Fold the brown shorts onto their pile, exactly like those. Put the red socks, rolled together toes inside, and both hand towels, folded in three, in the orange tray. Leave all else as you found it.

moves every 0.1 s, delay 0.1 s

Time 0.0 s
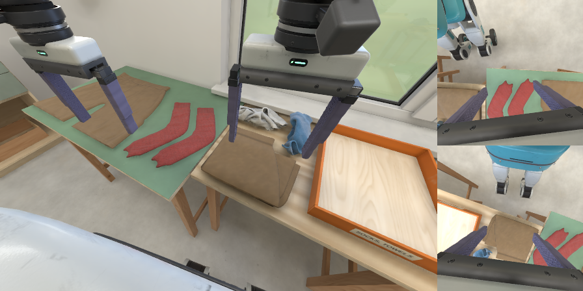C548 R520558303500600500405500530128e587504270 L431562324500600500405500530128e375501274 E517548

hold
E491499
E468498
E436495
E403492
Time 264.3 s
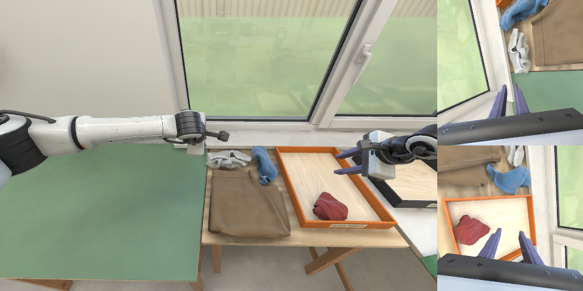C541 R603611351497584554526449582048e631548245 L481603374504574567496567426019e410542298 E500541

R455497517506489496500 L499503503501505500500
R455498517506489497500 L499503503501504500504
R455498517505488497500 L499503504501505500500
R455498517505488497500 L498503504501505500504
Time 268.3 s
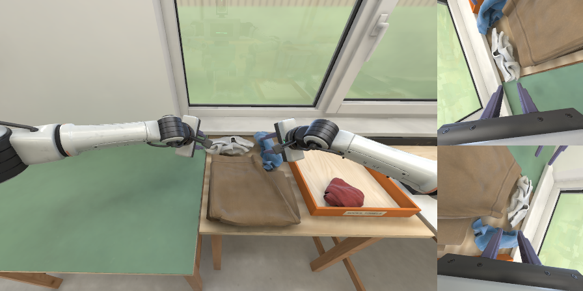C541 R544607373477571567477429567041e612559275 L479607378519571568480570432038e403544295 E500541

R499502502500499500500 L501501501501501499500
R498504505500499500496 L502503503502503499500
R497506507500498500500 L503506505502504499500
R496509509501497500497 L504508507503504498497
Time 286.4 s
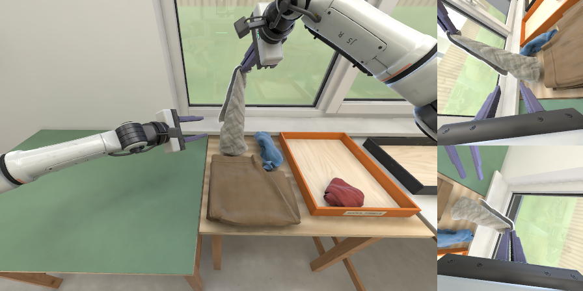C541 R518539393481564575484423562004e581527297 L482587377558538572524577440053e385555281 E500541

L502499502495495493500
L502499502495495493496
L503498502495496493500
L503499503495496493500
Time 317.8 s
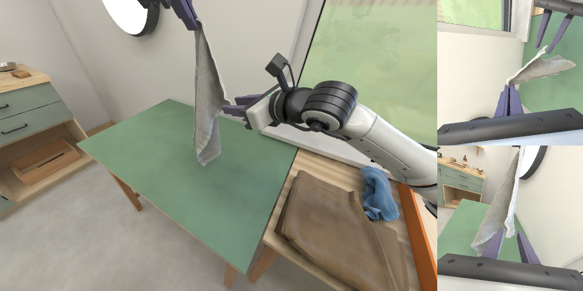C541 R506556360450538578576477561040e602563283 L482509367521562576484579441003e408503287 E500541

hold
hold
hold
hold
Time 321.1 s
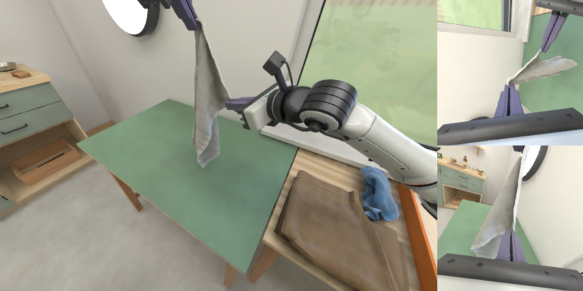C541 R504555359450538578576476560003e601563284 L482509367521562576484579441003e408503287 E500541

hold
hold
hold
hold
R502500499500499498500 L500501499
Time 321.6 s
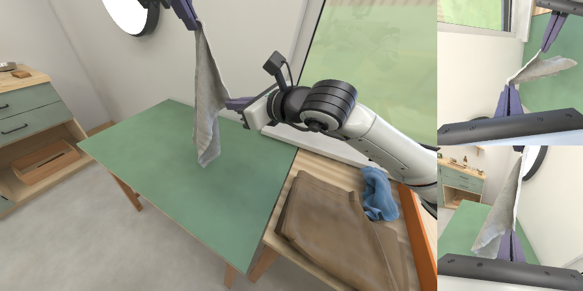C541 R504555359450538578576476560003e601563284 L482509367521562576484579441003e408503287 E500541

R504500497500498496500 L499502497
R506499495501498495500 L498502495
R507498495501497494500 L497503494499500500500
R509497493501496491500 L497504492
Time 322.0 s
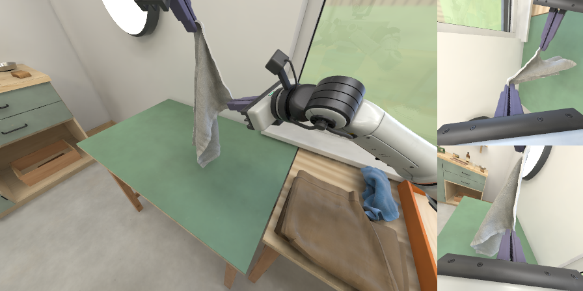C541 R506554357450541577572470563003e603560283 L481510365521562576484579440003e406503287 E500541

R511497493501496490500e510483497 L496506491498499501500
R511496492501496490500 L496506490
R511495492501496489500 L497505490
R510495492501496489500 L496505490499500500500
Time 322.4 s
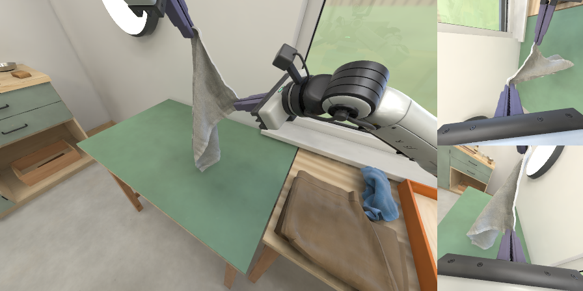C541 R511553354452546575564460566003e607555282 L480512361520563575484578439003e404503286 E500541

R509494492501495490500 L495506490498500500500
R510493493501495490500 L496506491
R511491493502496489500 L497506491499500500500
R510490493502496489500 L496506490498500500500
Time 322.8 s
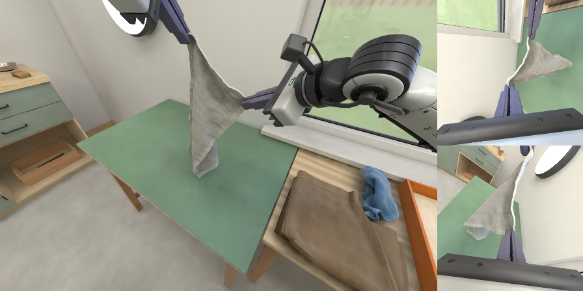C541 R516549351455553572550448569003e610548281 L478515357520564574483577438003e400505285 E500541

R509489493501496490500 L496505490
R509489494501496490500 L496505491
R508489494501496489500 L496506491498500501500
R507488494501496489500 L496506490
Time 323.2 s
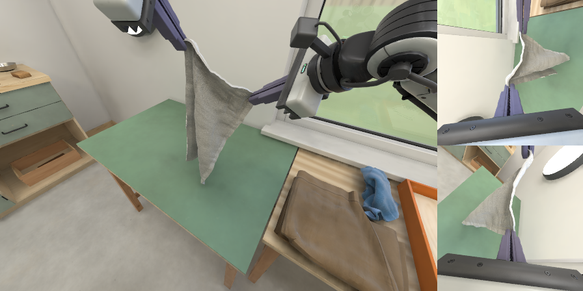C541 R520545348460558571537440571003e610542281 L476517352519566573483575436003e398505284 E500541

R506488494501496490500 L496505490
R505488493501496490500 L496505491499500500500
R504487493501496489500 L497505491498500500500
R503487494501496489500 L497505490
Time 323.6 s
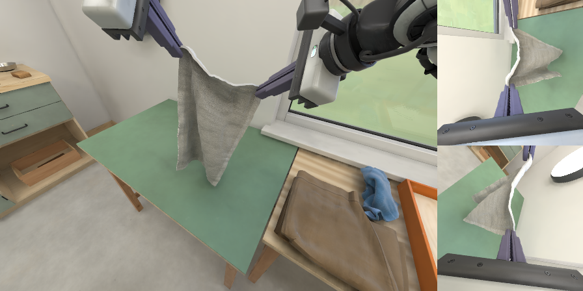C541 R522539345465563570522434571003e608535283 L474520348519567571482574435003e396506282 E500541

R502487494501495490500 L496506490498500500500
R502488493502495490500 L496506490
R503488493502496490500 L496506491
R502489493501496489500 L496505491499500501500
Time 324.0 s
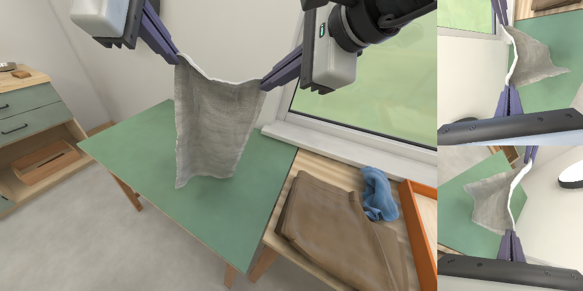C541 R523534342471566569507430571003e606529284 L473522344519568571482573434003e393507281 E500541

R501489494501496489500 L496505490498500501500
R501490494501496489500 L496505490
R501490493501496490500 L496506491498499500500
R500491493501496491500 L497505492
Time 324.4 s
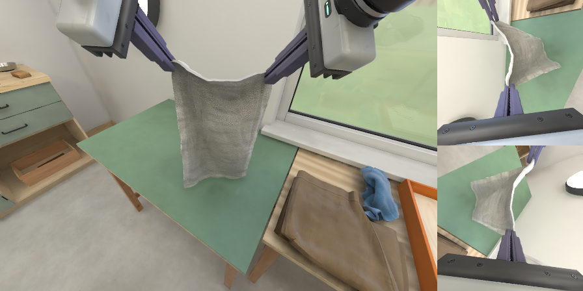C541 R524529339478570568491429570003e602522286 L471525340518570569482571432003e391508280 E500541

R500493495501497493500 L497504493499500500500
R500495496501498494500 L498503495
R500496497501498496500 L499502496
R500498499500499498500 L499501498499500500500
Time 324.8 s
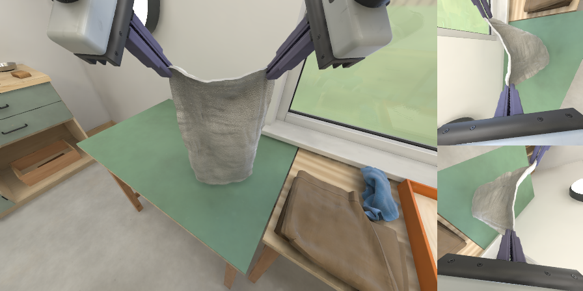C541 R524526337481570568482429568003e600519286 L470526337518570569482571432003e390508279 E500541

hold
L500500500
hold
hold
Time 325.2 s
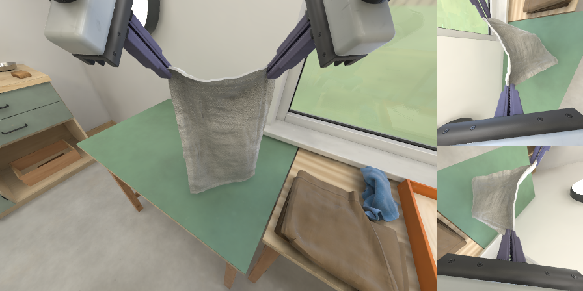C541 R524526337482571568482429568003e599519286 L470526337518571568482571432003e389508279 E500541

hold
hold
hold
hold
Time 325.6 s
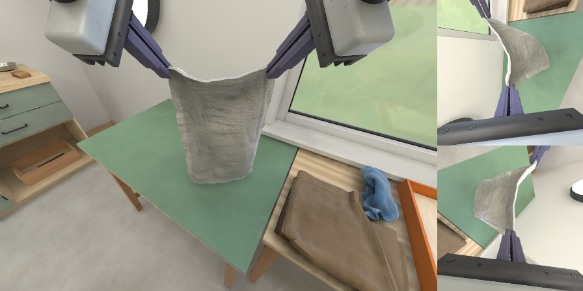C541 R524526337482571568482429568003e599519286 L470526337518571568482571432003e390508279 E500541

hold
hold
hold
hold
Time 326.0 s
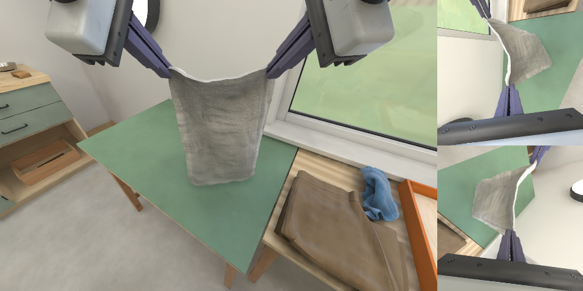C541 R524526337482571568482429568003e599519286 L470526337518571568482571432003e389508279 E500541

hold
hold
hold
hold
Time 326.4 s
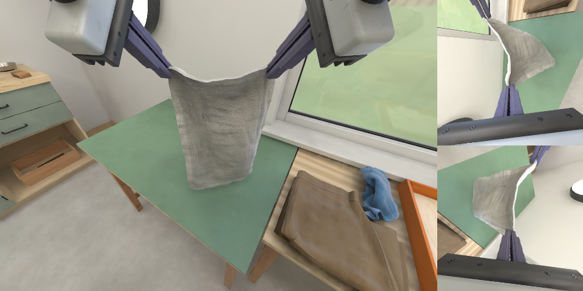C541 R524526337482571568482429568003e599519286 L470526337518571568482571432003e389508279 E500541

hold
hold
hold
hold
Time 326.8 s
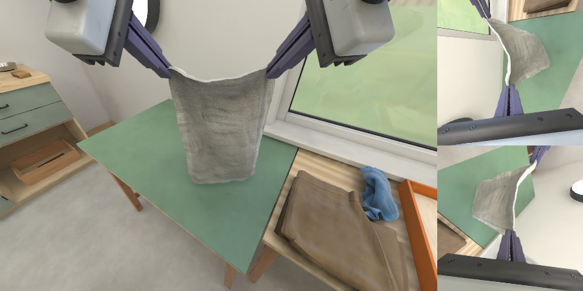C541 R524526337482571568482429568003e599519286 L470526337518571568482571432003e389508279 E500541

hold
hold
hold
hold
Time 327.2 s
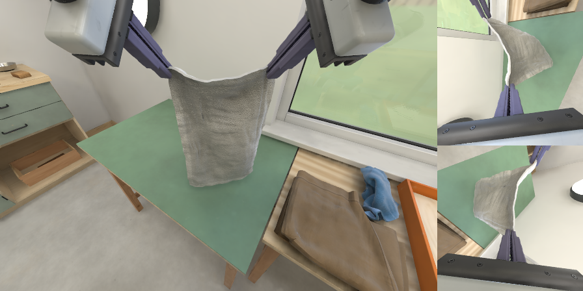C541 R524526337482571568482429568003e599519286 L470526337518571568482571432003e389508279 E500541

hold
hold
hold
hold
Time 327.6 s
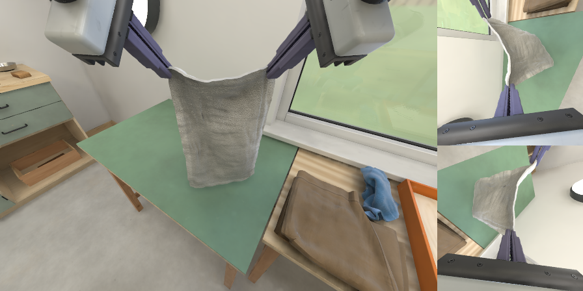C541 R524526337482571568482429568003e599519286 L470526337518571568482571432003e389508279 E500541

hold
hold
hold
hold
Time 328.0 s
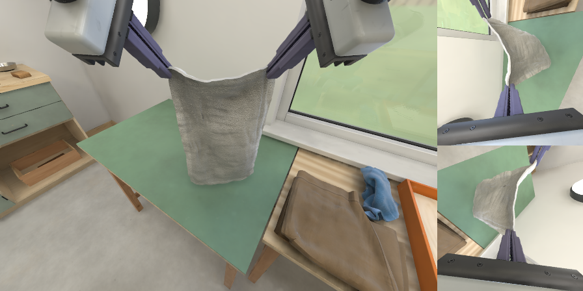C541 R524526337482571568482429568003e599519286 L470526337518571568482571432003e389508279 E500541

hold
hold
hold
hold
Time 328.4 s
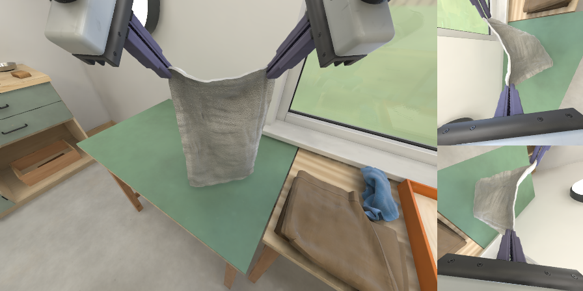C541 R524526337482571568482429568003e599519286 L470526337518571568482571432003e389508279 E500541

hold
hold
hold
hold
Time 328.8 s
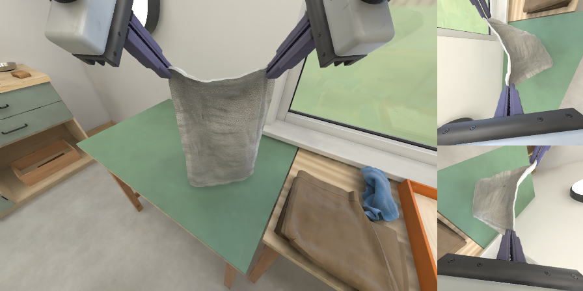C541 R524526337482571568482429568003e599519286 L470526337518571568482571432003e389508279 E500541

hold
hold
hold
hold
